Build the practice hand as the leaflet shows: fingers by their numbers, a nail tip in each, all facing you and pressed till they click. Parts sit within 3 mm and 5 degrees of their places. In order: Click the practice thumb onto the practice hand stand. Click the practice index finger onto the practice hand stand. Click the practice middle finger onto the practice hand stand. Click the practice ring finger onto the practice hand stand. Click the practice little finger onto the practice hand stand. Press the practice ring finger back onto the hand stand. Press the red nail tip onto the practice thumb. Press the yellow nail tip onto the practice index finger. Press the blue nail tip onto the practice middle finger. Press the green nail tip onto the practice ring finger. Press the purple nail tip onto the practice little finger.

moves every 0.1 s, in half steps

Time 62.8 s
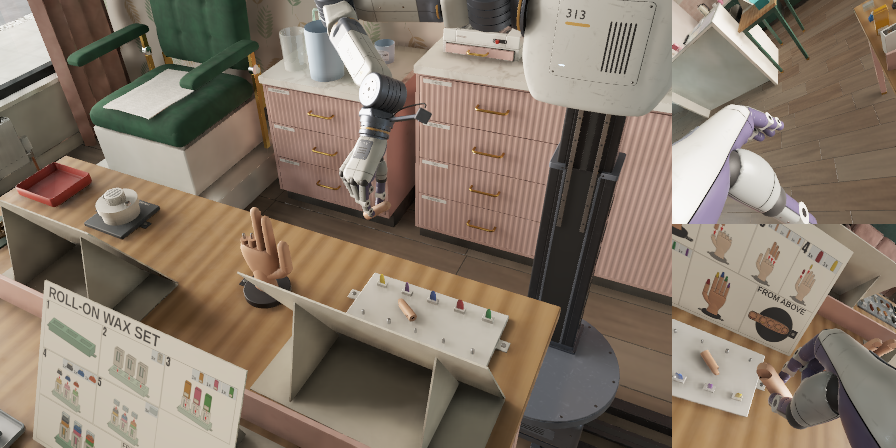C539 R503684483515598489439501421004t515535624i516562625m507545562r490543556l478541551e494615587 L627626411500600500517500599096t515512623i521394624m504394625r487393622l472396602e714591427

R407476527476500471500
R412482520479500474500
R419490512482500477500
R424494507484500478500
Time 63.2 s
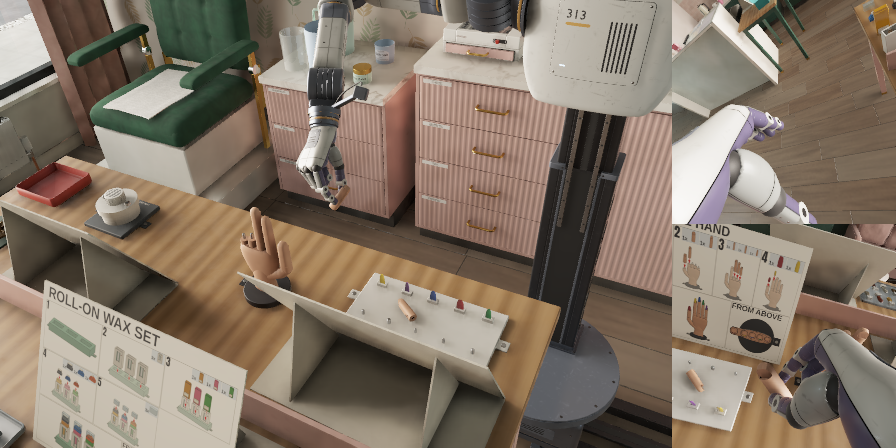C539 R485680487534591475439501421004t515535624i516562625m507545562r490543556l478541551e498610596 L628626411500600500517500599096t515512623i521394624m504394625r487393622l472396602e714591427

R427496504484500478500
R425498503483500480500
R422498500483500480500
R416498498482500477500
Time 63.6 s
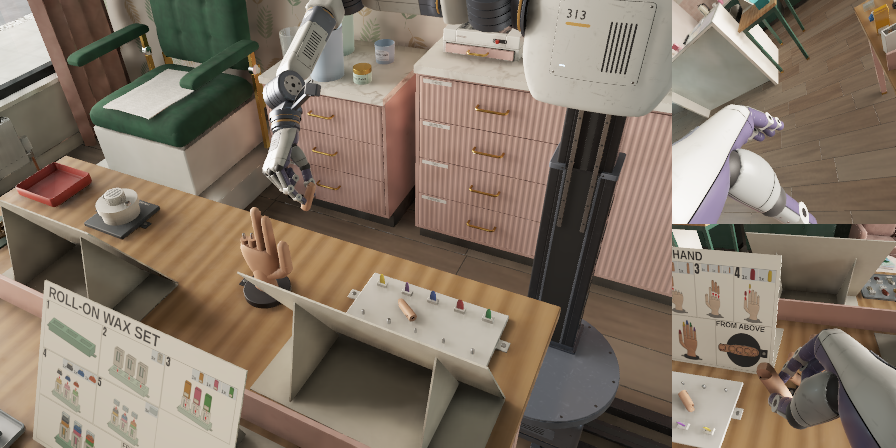C539 R469679488547581464439501421004t515535624i516562625m507545562r490543556l478541551e496612592 L628626411500600500517500599096t515512623i521394624m504394625r487393622l472396602e714591427

R404500497479500474500
R397500492477500474500
R408500487480500477500
R419502485483500480500
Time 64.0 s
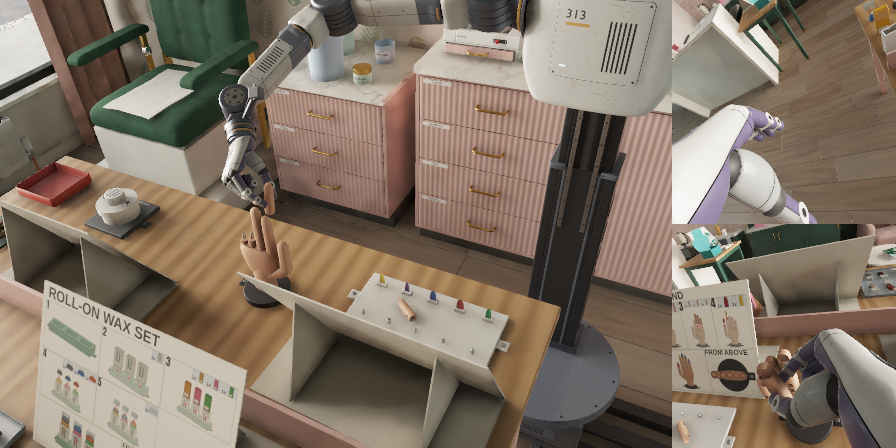C539 R450678486561564454439500420004t515535624i516562625m507545562r490543556l478541551e491619578 L627626411500600500517500599096t515512623i521394624m504394625r487393622l472396602e714591427

R435506481488500486500e485566415
R455514471e493558422
R471514466499502497500
R488508479
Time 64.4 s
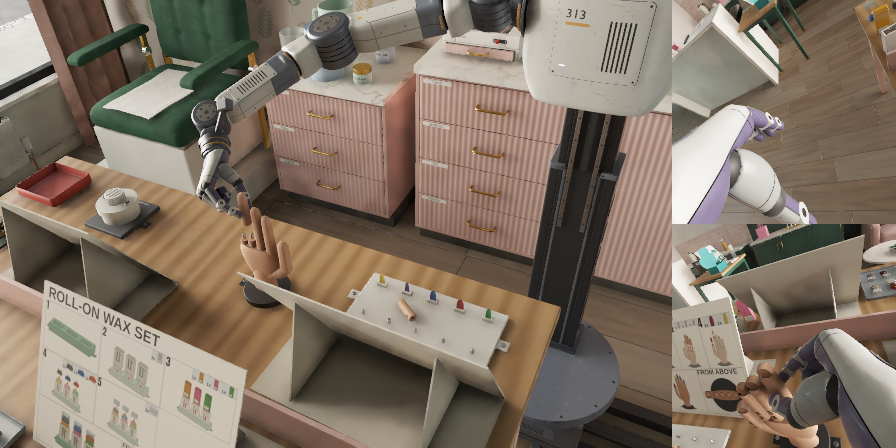C539 R440680480566557450440500420004t515535624i516562625m507545562r490543556l478541551e489631562 L627626411500600500517500599096t515512623i521394624m504394625r487393622l472396602e714591427

hold
hold
hold
hold
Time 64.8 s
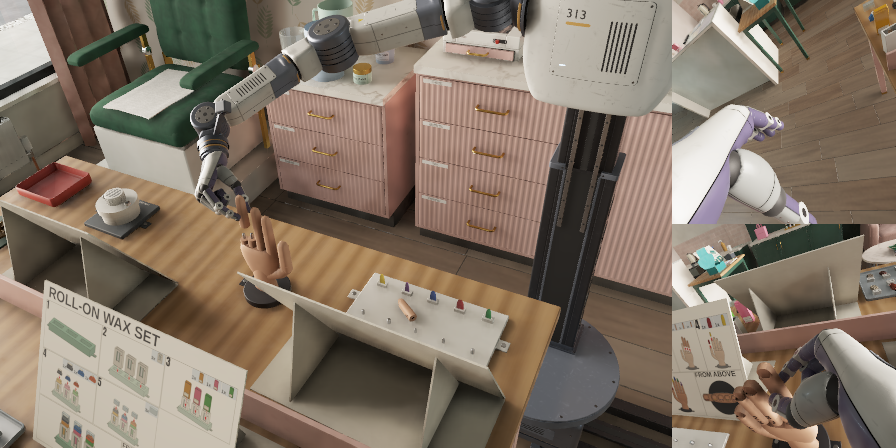C539 R439680479565557450439500420004t515535624i516562625m507545562r490543556l478541551e489631561 L628626411500600500517500599096t515512623i521394624m504394625r487393622l472396602e714591427

R501502498
R503506499501500498500
R506508500499500497500
R508510502499500497500
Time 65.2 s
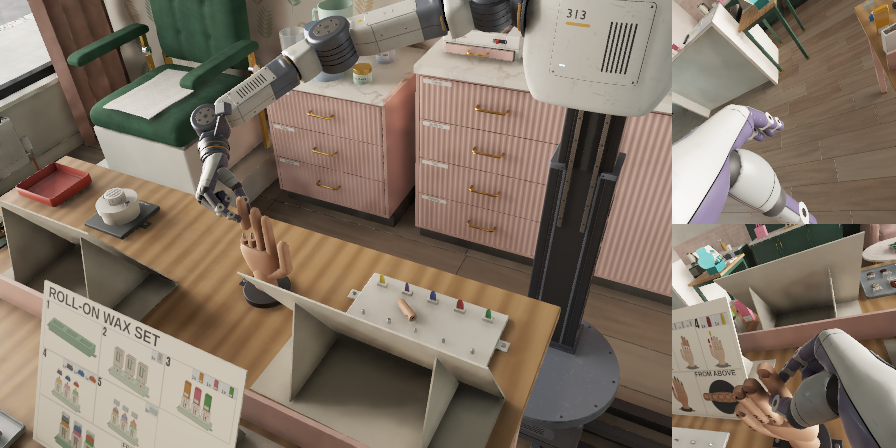C539 R439681479566556450439500421004t515535624i516562625m507545562r490543556l478541551e489632561 L627626410500600500517500599096t515512623i521394624m504394625r487393622l472396602e714591427

R506510502499500497500e505512504
R506510502e503514503
R504512499499500497500e504512499
R500510500e505510497
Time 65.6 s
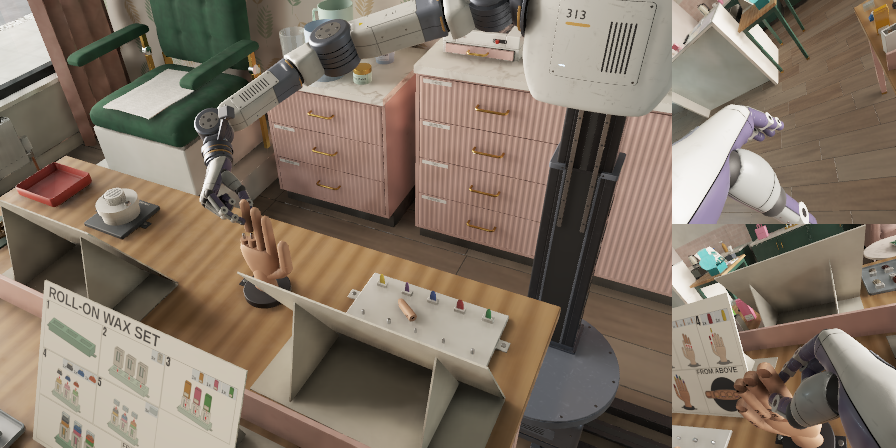C539 R441683479567555450439501421004t515535624i516562625m507545562r490543556l478541551e490634561 L627626411500600500517500599096t515512623i521394624m504394625r487393622l472396602e714591427

R500510500e504512495
R500510500
R500510500
R500512500
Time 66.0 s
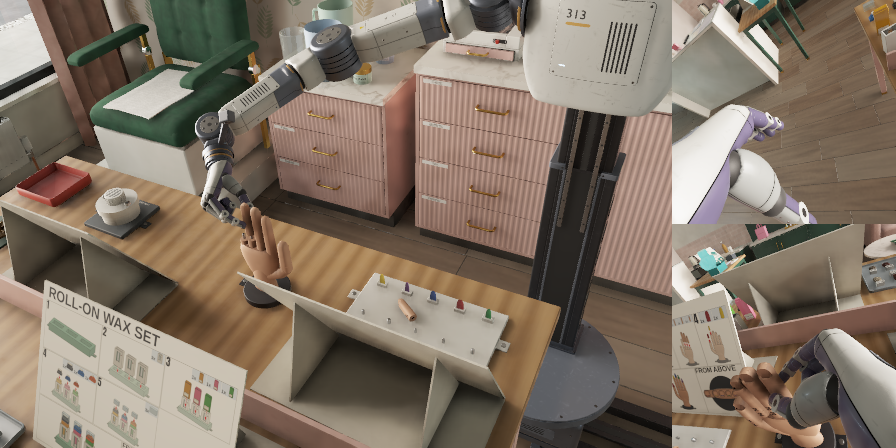C539 R441685479567554449439501421004t515535624i516562625m507545562r490543556l478541551e490636560 L627626411500600500517500599096t515512623i521394624m504394625r487393622l472396602e714591427

R500512500
R500512500e506514496
R500512500e508516496
R500512500
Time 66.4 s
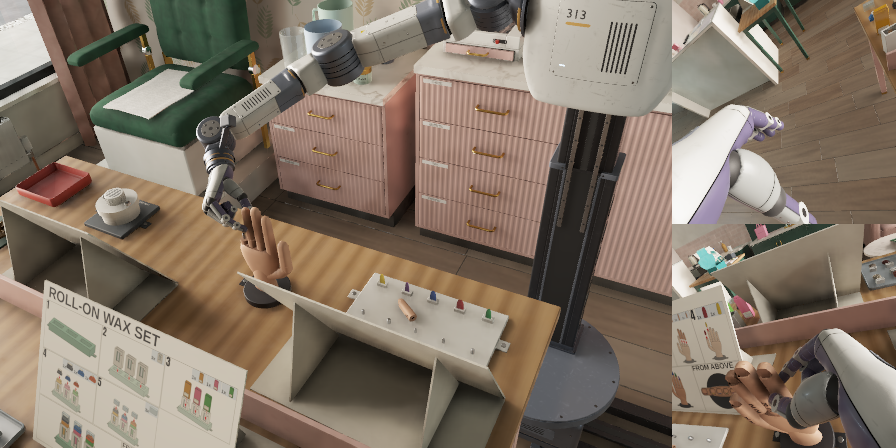C539 R441688479567554449439501421004t515535624i516562625m507545562r490543556l478541551e491639559 L628626411500600500517500599096t515512623i521394624m504394625r487393622l472396602e714591427

R500510500
R500500500
hold
hold
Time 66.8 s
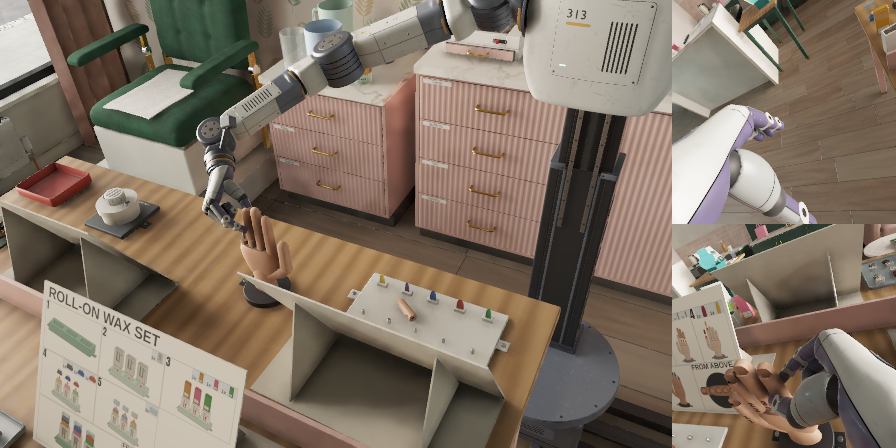C539 R441688479567554449439501421004t516535624i516562625m507545562r490543556l478541551e491639558 L628626411500600500517500599096t515512623i521394624m504394625r487393622l472396602e714591427

Rt502517494i502482493
hold
hold
R501502498499498504500
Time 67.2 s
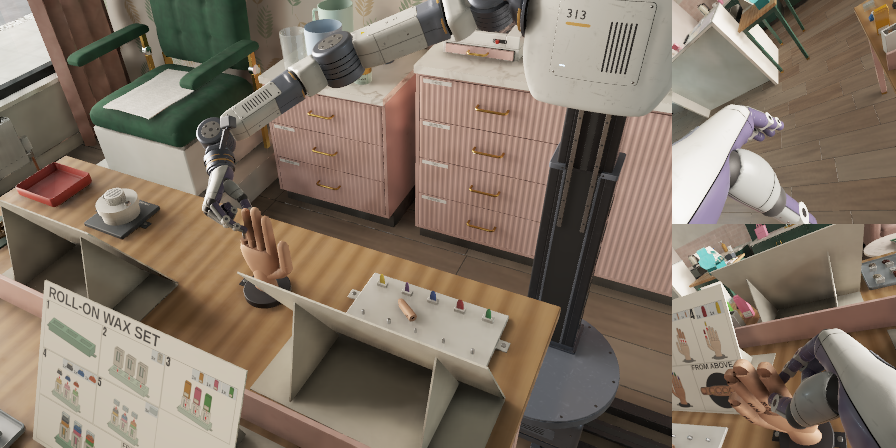C539 R441688479567554449439501421004t516534624i515561625m507545562r490543556l478541551e491639558 L628626411500600500517500599096t515512623i521394624m504394625r487393622l472396602e714591427

R501504498
R500510500501498503500
R500516500
R503522499e506518489
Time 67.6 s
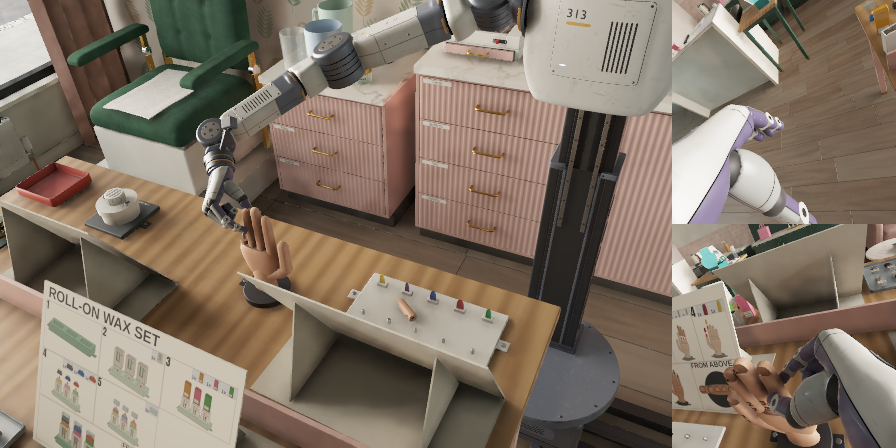C539 R441689479566556450440499420004t518534624i516561625m507545562r490543556l478541551e491640557 L628626411500600500517500599096t515512623i521394624m504394625r487393622l472396602e714591427

R502526501e507522490
R502526501e504516493
Rt498517494i503483494
Rt499518494i503484495
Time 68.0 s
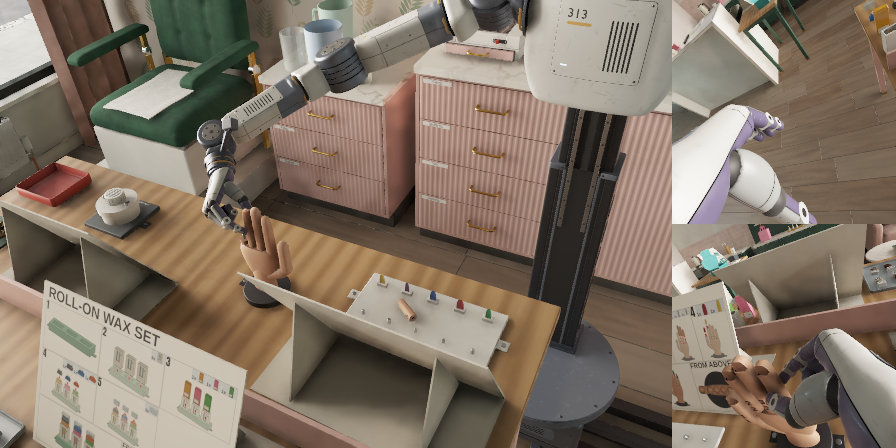C539 R441690479566555449440498420004t519534624i516561624m507545562r490543556l478541551e492642556 L628626411500600500517500599096t515512623i521394624m504394625r487393622l472396602e714591427

hold
hold
R503522499
R503520499
R503512497
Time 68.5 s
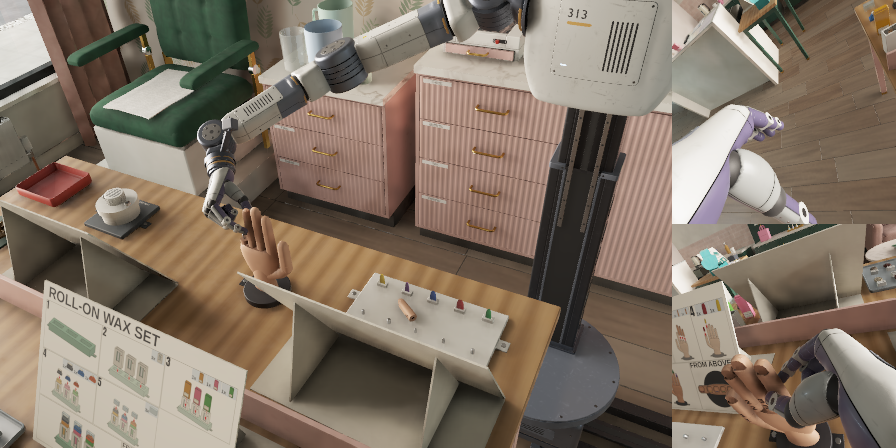C539 R441690479566555449440498420004t520535624i517561625m507545562r490543556l478541551e492642556 L628626411500600500517500599096t515512623i521394624m504394625r487393622l472396602e714591427

R503502497
R503496497
R501492498t499513496i501487496
R501492498t500505499i500495499
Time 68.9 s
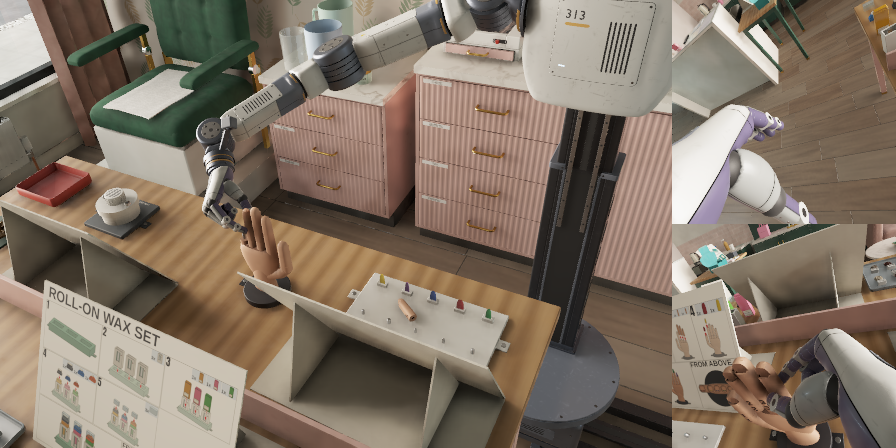C539 R441689479566556450440499420005t517534624i516561625m507545562r490543556l478541551e492641558 L627626411500600500517500599096t515512623i521394624m504394625r487393622l472396602e714591427

Rt502499500i501501500
Rt502497500i501503500
Rt502496500i501505500
Rt500491500i500508500m500499505r500498504l500500503
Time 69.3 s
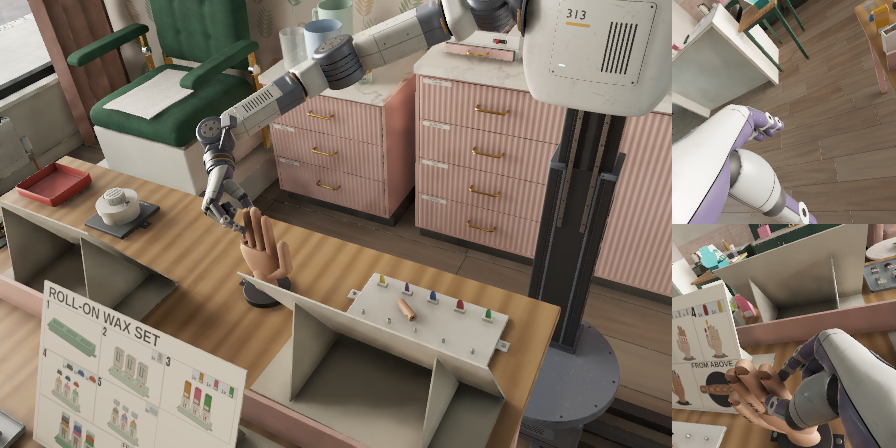C539 R441688479566556450440499420011t519530625i517565625m507545562r490543556l478541551e492641558 L628626411500600500517500599096t515512623i521394624m504394625r487393622l472396602e714591427

R500500500t498493500i499505500m500499506r500499503l500499503
Rt497495500m500500506r500498507l501498506
Ri499500500m500500506r500499504l500499503
Rm500500505r500500504l500500503
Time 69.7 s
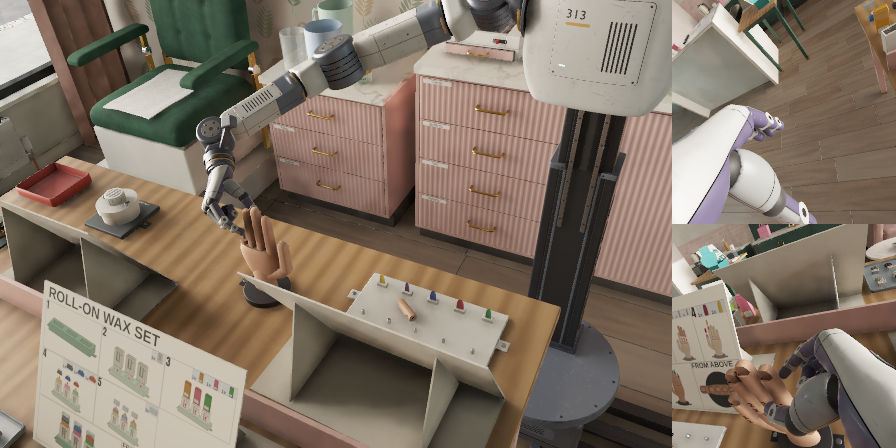C539 R441688479566556450440499420018t516524625i516569625m507544570r490541562l478540556e492641558 L627626411500600500517500599096t515512623i521394624m504394625r487393622l472396602e714591427

R502494501m500499504r500500502l500500502
R500466500m500499503r500500502
R503436499499496502500t499502500r500499503l501499502
R522424497506478513500t500507499i500495499m499500500r500499501
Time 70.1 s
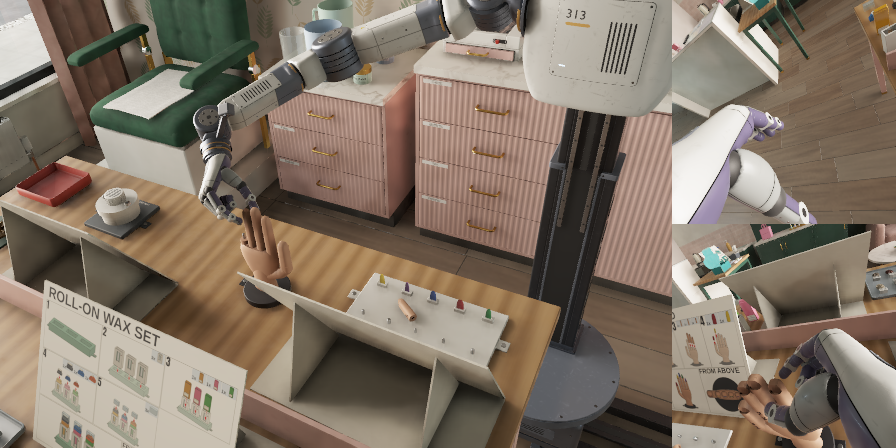C539 R442679479567557452443499418017t515525625i516569625m507543574r490541565l478539559e491638562 L627626411500600500517500599096t515512623i521394624m504394625r487393622l472396602e714591427

R546424494512460523500t500501500i499500500m499500500r500499501
R560434490514446530500i499500500
R567448488514440534500m500500501r500500501
R571454487511436537500
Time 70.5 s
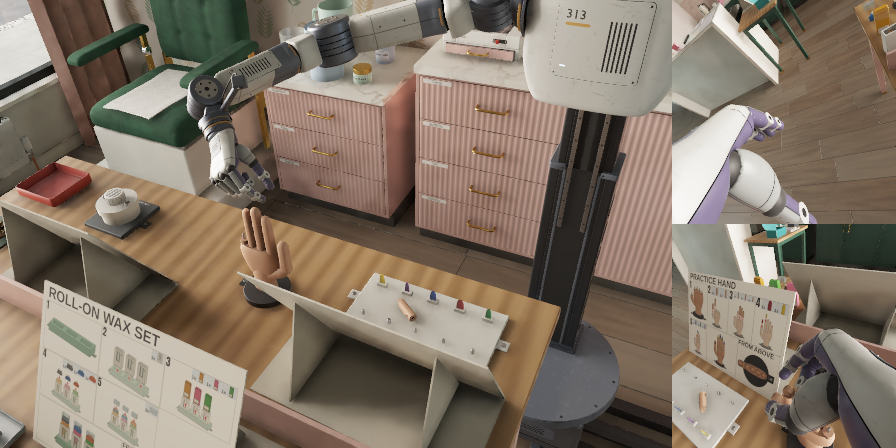C539 R453668478565573481474498404016t515526625i515569625m506543574r490540566l479539559e489630562 L628626411500600500517500599096t515512623i521394624m504394625r487393622l472396602e714591427

R573458490507436538500
R572464492500438538500
R573470490497438537500
R573482490491438535500
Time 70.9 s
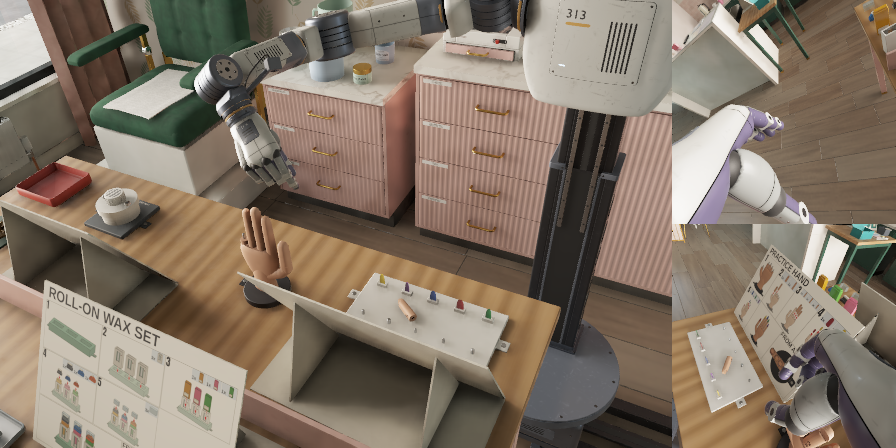C539 R469660477540591510526499403016t515525625i515569625m506543574r490540566l479539559e488626560 L628626411500600500517500599096t515512623i521394624m504394625r487393622l472396602e714591427

R571496489487436536500
R571510489483436534500
R567522488480438531500
R567536488476438528500
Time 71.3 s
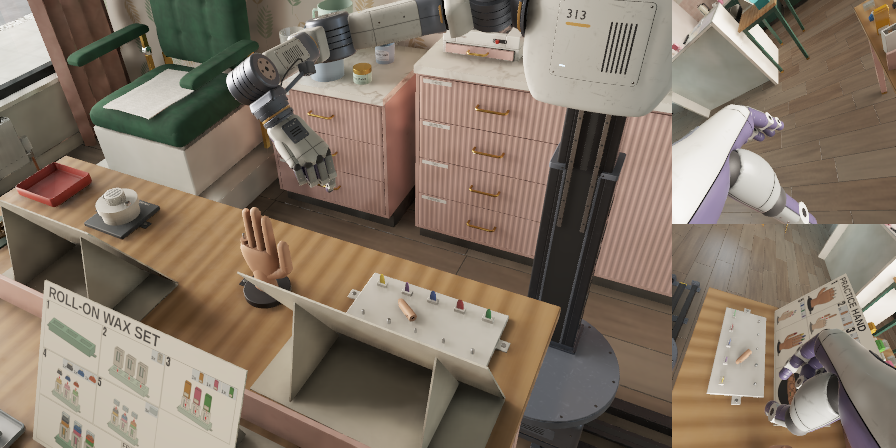C539 R483663475510599508568499426016t515525625i515569625m506543574r490540566l479539559e488627560 L628626411500600500517500599096t515512623i521394624m504394625r487393622l472396602e714591427

R565546487473438525500e503510505
R563560487470438522500
R560572483467438517500
R558584483466438514500
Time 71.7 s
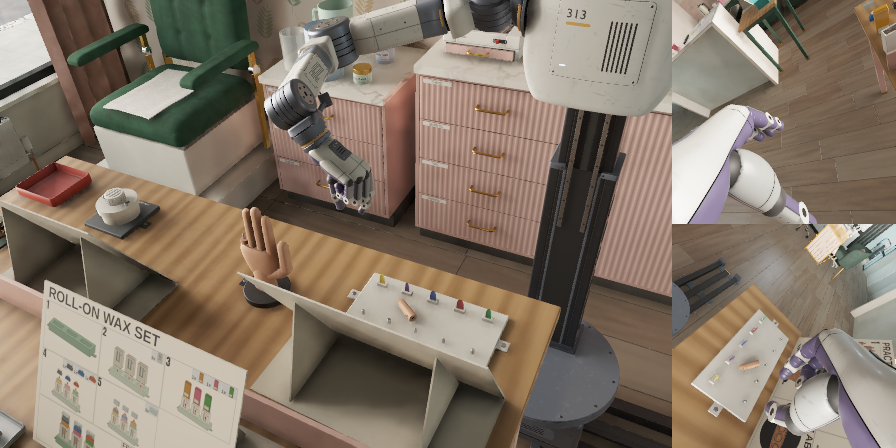C539 R496677471496599487594499465016t515525625i515569625m506543574r490540566l479539559e489631561 L628626411500600500517500599096t515512623i521394624m504394625r487393622l472396602e714591427

R554590484465440510500
R552596483465442505500
R548596482464442501500
R547598479463442499500
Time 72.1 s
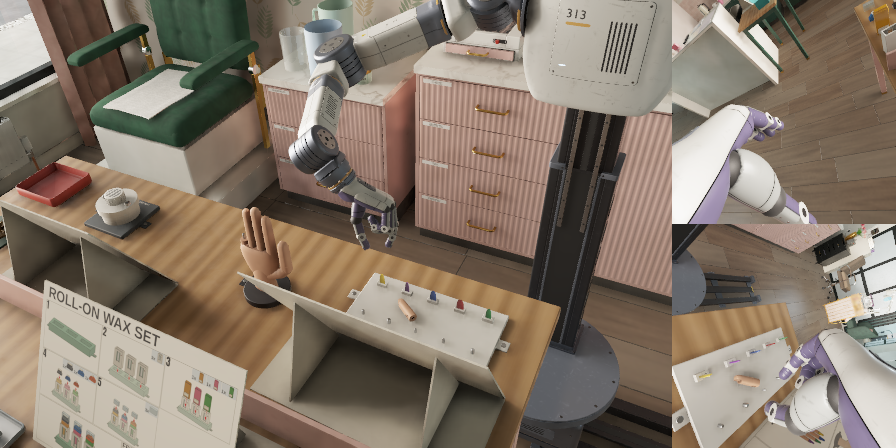C539 R506695466502593463600499502016t515525625i515569625m506543574r490540566l479539559e492641559 L628626411500600500517500599096t515512623i521394624m504394625r487393622l472396602e714591427

R545598479466444495500e522556465
R540594475472454495500e523552455
R532590472478466495500
R523576474489482496500
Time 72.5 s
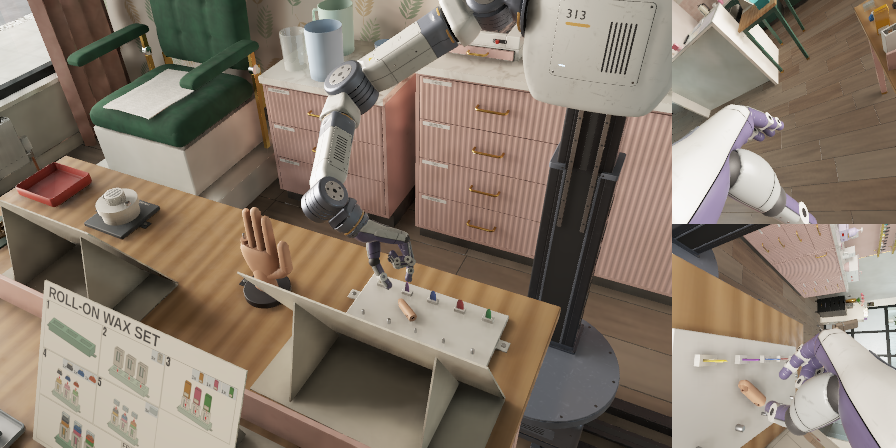C539 R516717460522582448593499538016t515525625i515569625m506543574r490540566l479539559e497653550 L627626411500600500517500599096t515512623i521394624m504394625r487393622l472396602e714591427

R513556479
R506530489
hold
hold
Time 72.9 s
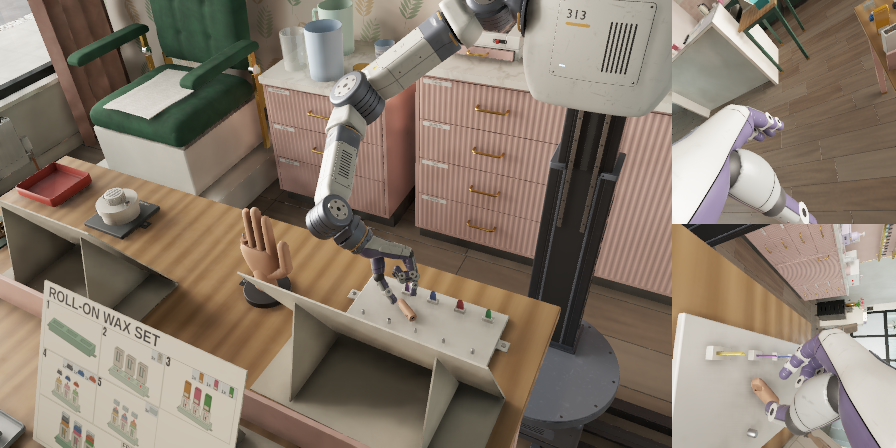C539 R517723458523582447592499538016t515525625i515569625m506543574r490540566l479539559e500658545 L627626411500600500517500599096t515512623i521394624m504394625r487393622l472396602e714591427

hold
R498500499
hold
R501508496499498502500
R503520490497494501500
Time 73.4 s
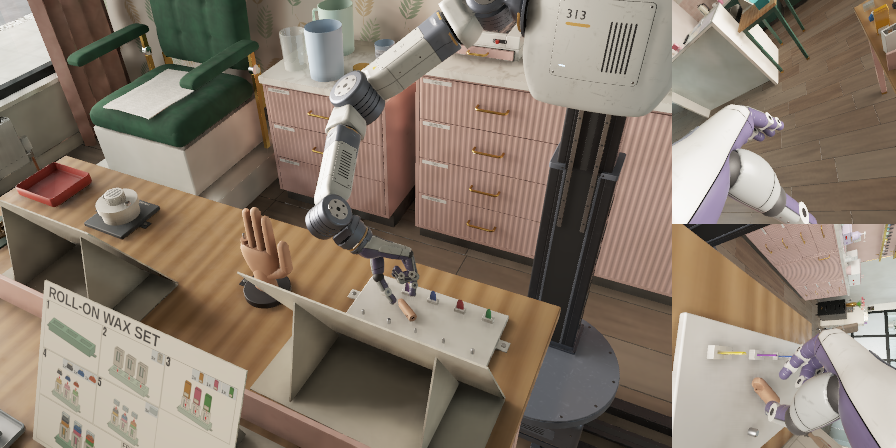C539 R517723458522582447592500538016t515525625i515569625m506543574r490540566l479539559e500658545 L627626411500600500517500599096t515512623i521394624m504394625r487393622l472396602e714591427

R504528487498494499500
R505528485498496499500
R504520487
hold
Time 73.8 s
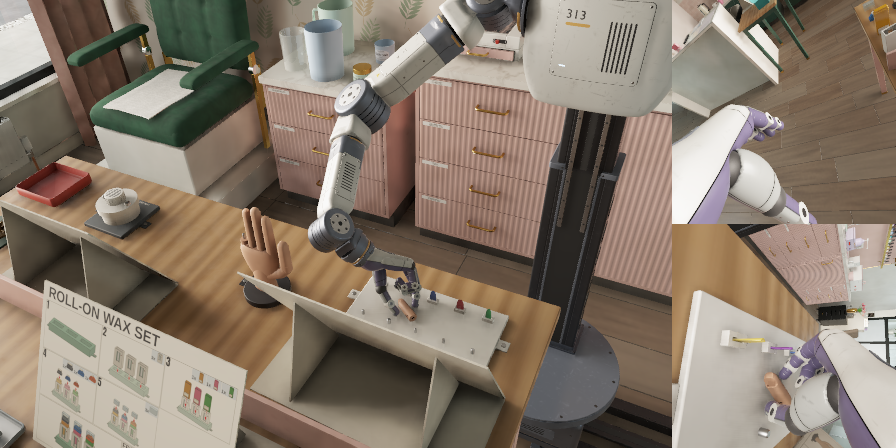C539 R518728455524581447591500542016t515525625i515569625m506543574r490540566l479539559e503661540 L627626411500600500517500599096t515512623i521394624m504394625r487393622l472396602e714591427

R500502500
Rt500506500i500496500
hold
Rt500507500i500495500
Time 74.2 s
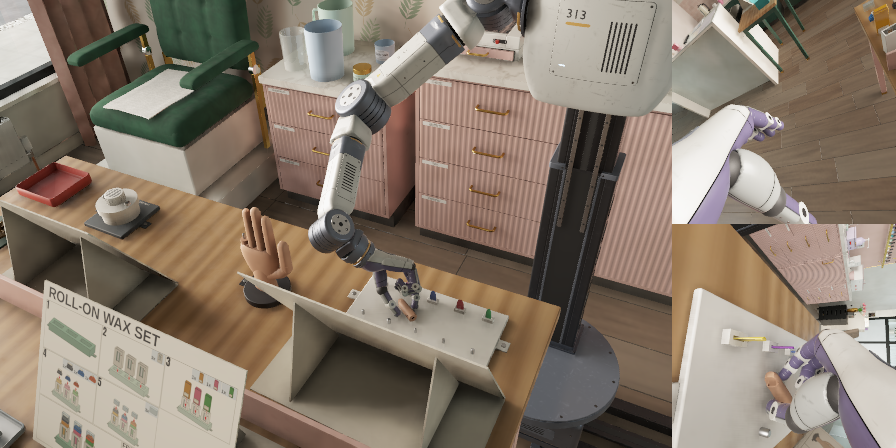C539 R518729455524581447591500542012t514528625i515567625m506543574r490540566l479539559e503661540 L628626411500600500517500599096t515512623i521394624m504394625r487393622l472396602e714591427

Rt500506500i500495500
Rt501505500i501495500
Rt501505500i501494500
Rt501506500i501494500
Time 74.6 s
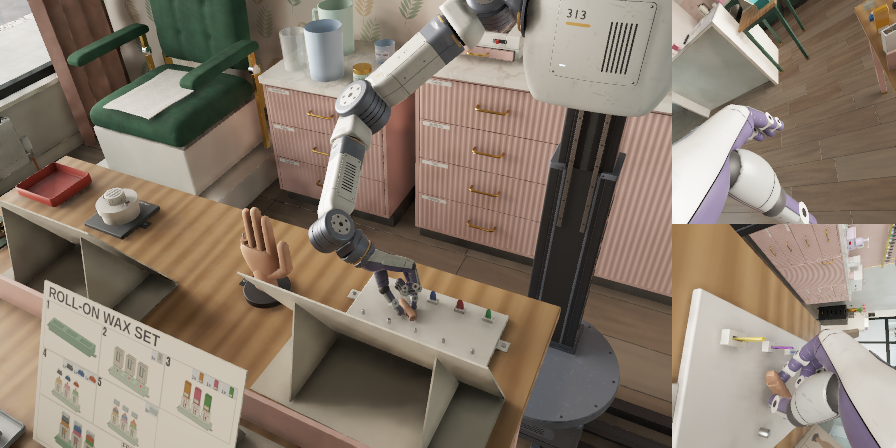C539 R518729455524581447591500542005t515534625i515563626m506543574r490540566l479539559e503661540 L628626411500600500517500599096t515512623i521394624m504394625r487393622l472396602e714591427

Rt501504499i501495499
Rt501511496i502489496m500500498r500500498l500500499
Rt502517493i503482493m500500497r500500497l501500497
Rt502519492i503481492
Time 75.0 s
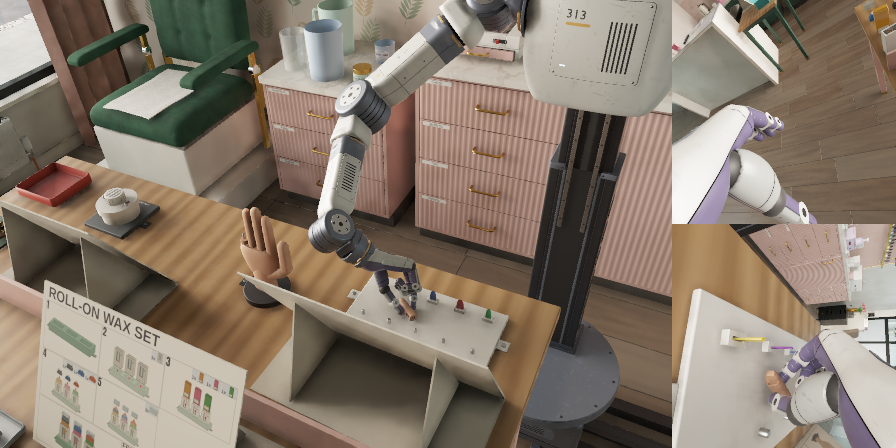C539 R518729455524581447591500542002t515536624i516562626m506544573r490540565l479539558e503661540 L628626411500600500517500599096t515512623i521394624m504394625r487393622l472396602e714591427

Rt502519493i503481493m500500497r500500497
Rt502516494i503484494m500500497r500500497l501500498
Rt502518494i503482494m500500497l500500498
Rt502519493i503481493m500500497r500500497l500500498
R500496500m500500497l500500498
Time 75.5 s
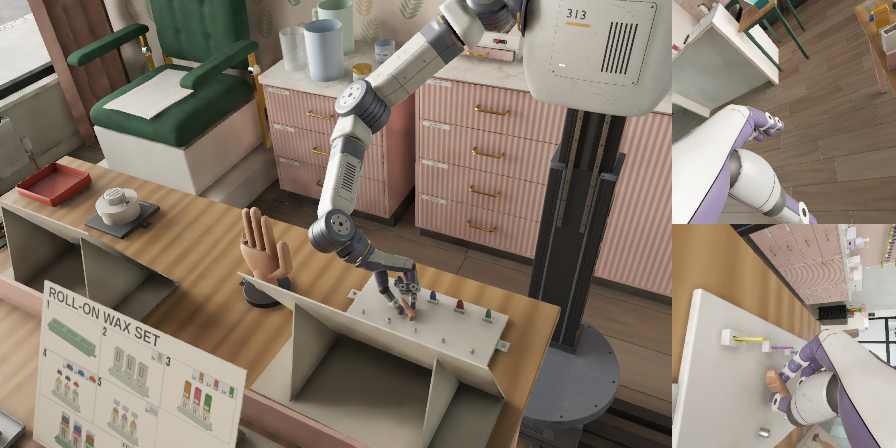C539 R518729455524581447591500542002t515536624i515561625m506544569r490540561l479539555e503661540 L628626411500600500517500599096t515512623i521394624m504394625r487393622l472396602e714591427

R500472500m500500497r500501497l500501498
R499444502504502501500t501513496i502487496m500500497l500501498
R496436518515518505500t500509498i501491498m500500497r500501498e472462535
R497446537529536509500m500500497r500501498l500501499e466454552
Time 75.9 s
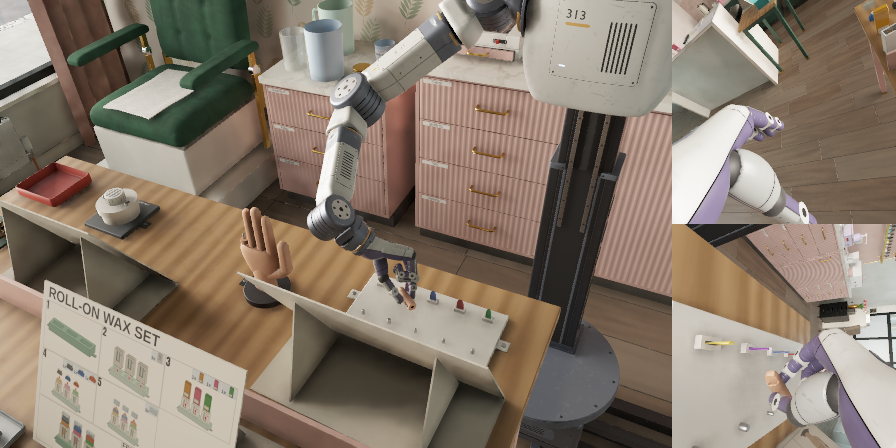C539 R518720456520584450593500537003t515535624i515561626m506544565r490541558l479540552e499656544 L627626410500600500517500599096t515512623i521394624m504394625r487393622l472396602e714591427

R495462549541550511500t501510497i502490497m500501498l500501499
R492474552546556508500r499501499
R490484551547556503500t502512496i502488496r499501499l500501499
R488488551547558496500t502514495i502486495
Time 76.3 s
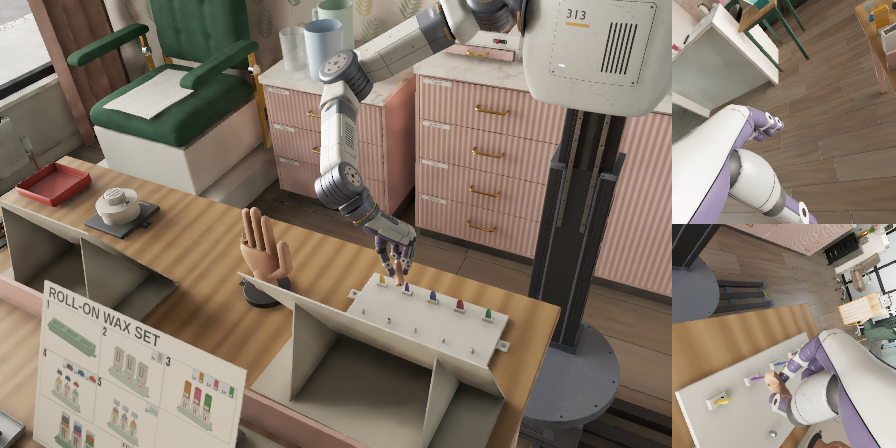C539 R515714468499597476600501499003t515535625i516561626m506545563r490542556l478541551e494648554 L628626411500600500517500599096t515512623i521394624m504394625r487393622l472396602e714591427

R483492545547558490500t502516494i502485494r500501499
R480496544549558486500t502518494i503483494
R475498538546558481500t502516495i502485495
R470500535545558479500t501510497i501490497m500500499r500501500
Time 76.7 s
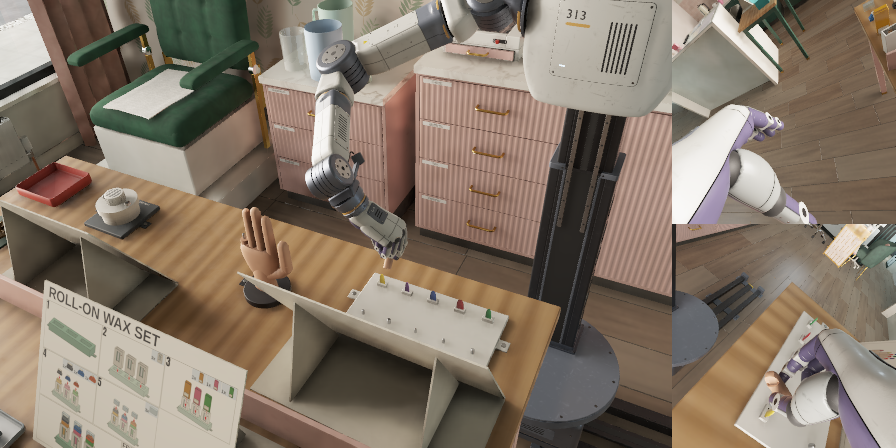C539 R512713478503600506593500462003t515536624i516561625m506545563r490543556l478542551e493645558 L628626411500600500517500599096t515512623i521394624m504394625r487393622l472396602e714591427

R465504531542556474500t501508497i501491497
R462508526537556470500
R460510521534556467500t501509497e502502501
R457512518531556464500m500500501
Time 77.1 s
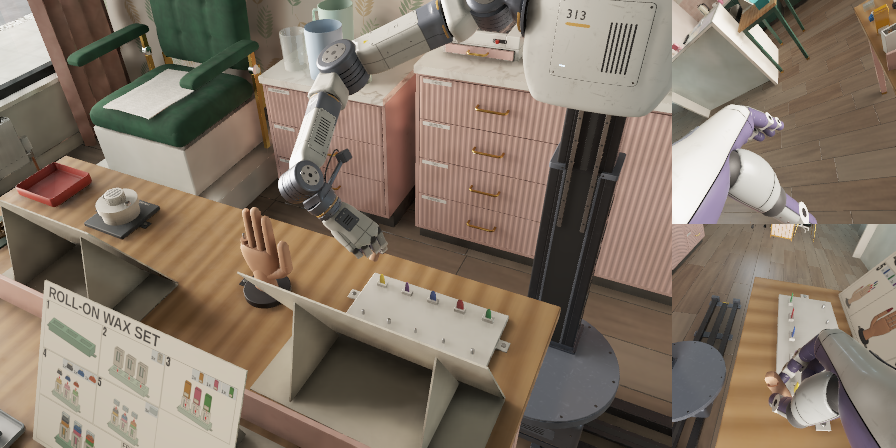C539 R504714485536589529564500424003t515535624i516561625m506545562r490543556l478542551e493645559 L627626411500600500517500599096t515512623i521394624m504394625r487393622l472396602e714591427

R455514517525556460500
R455518517522556459500
R455520517516556457500
R460524519511550459500
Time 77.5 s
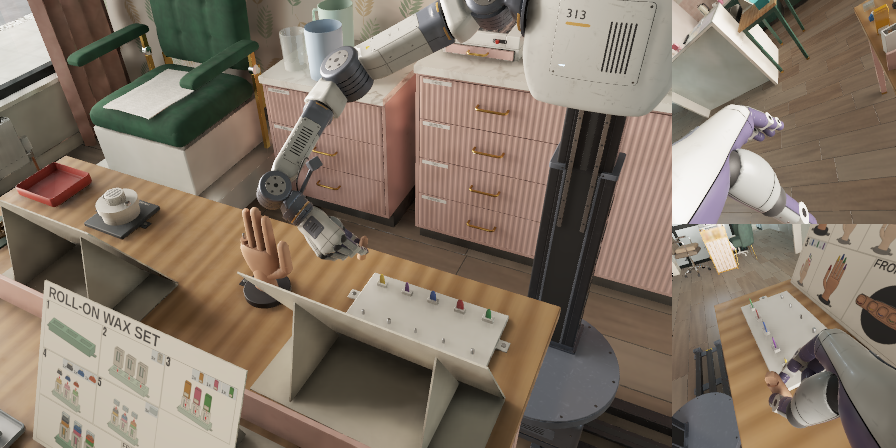C539 R496716488571567520528500404003t515535624i516561625m506545563r490543556l478542551e496650559 L627626411500600500517500599096t515512623i521394624m504394625r487393622l472396602e714591427

R475536513507534473500t502512497i501489497
R490542505504516489500t502510498i501491498
R497530501t502510497i501490497
R500512500500500500500t501509497i501491497
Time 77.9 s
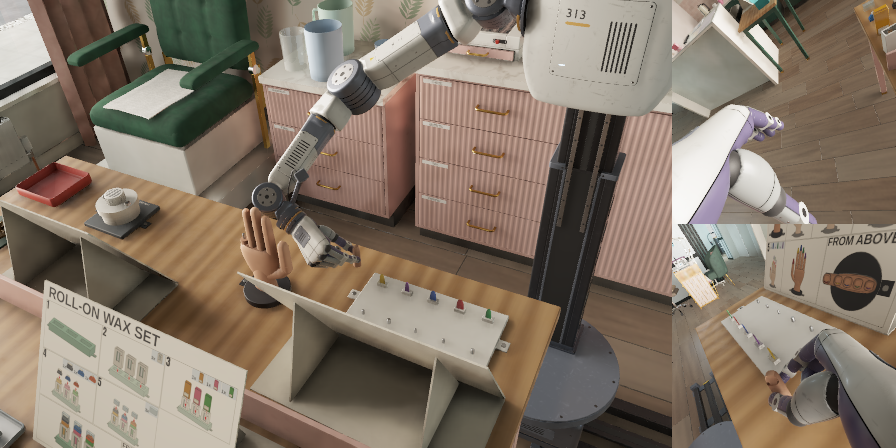C539 R493723490582557510511500401003t515535625i515562626m506545563r490543556l478542551e499656556 L627626411500600500517500599096t515512623i521394624m504394625r487393622l472396602e714591427

hold
hold
R501508503501500504500
R501518504500500506500
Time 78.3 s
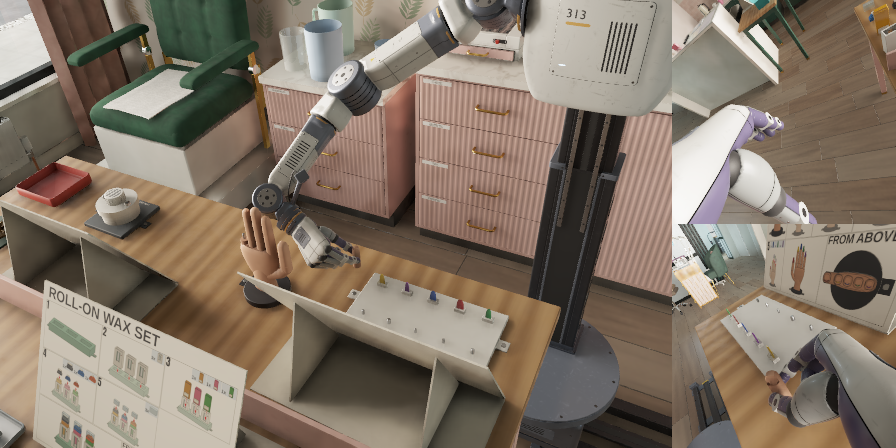C539 R493723490581557510512500401003t515535624i515562625m506545563r490543556l478542551e499656556 L628626411500600500517500599096t515512623i521394624m504394625r487393622l472396602e714591427

R501518504500500506500
R502514501t501507498i501493498
Rt500502499i500498499
Rt500499500i500501500
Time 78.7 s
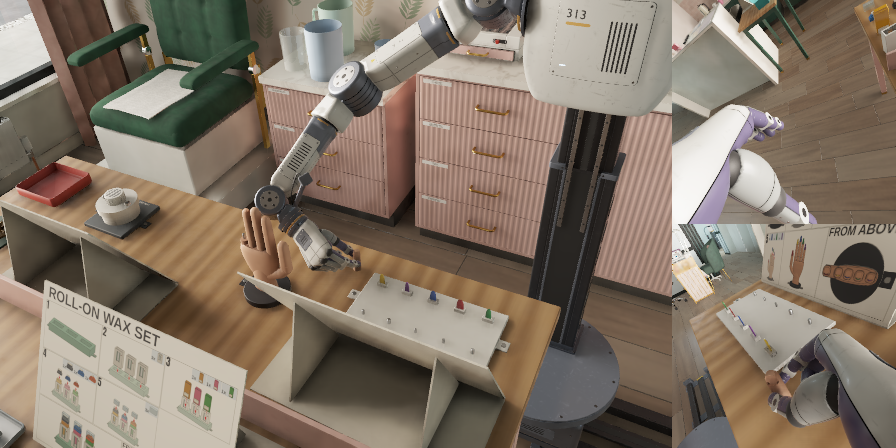C539 R493726490579560510512501401004t516535624i515562625m506545563r490543556l478542551e499657556 L628626411500600500517500599096t515512623i521394624m504394625r487393622l472396602e714591427

R500504500t500497500i500504500
Rt500495500i500505500
Rt499490500i499509500m500498503r500498503l501498504
Rt500492500i500504500m500499504r500499503l500499503
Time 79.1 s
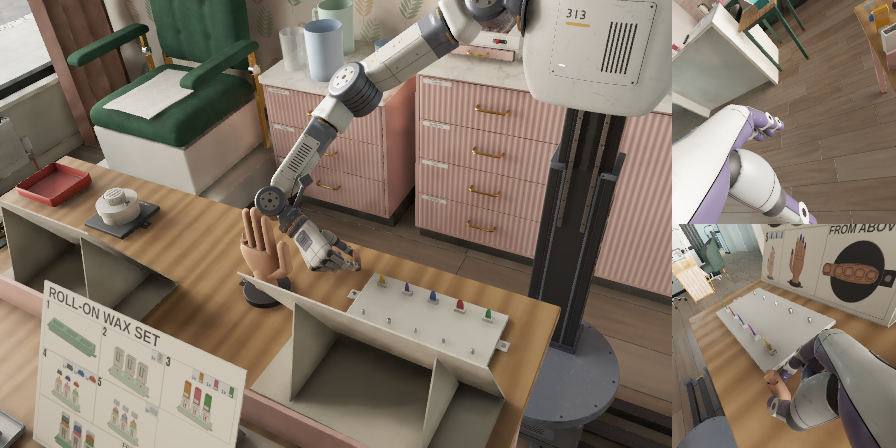C539 R493727490579560510512501401012t515529624i515567625m506544564r490543556l478541551e500657556 L627626411500600500517500599096t515512623i521394624m504394625r487393622l472396602e714591427

Rt500495500m500498508r500498506l501498506
Rt500499500i500499500m500500506r500499503
Rm500500503r500500502l500500502
Rm500500502r500500502l500500502
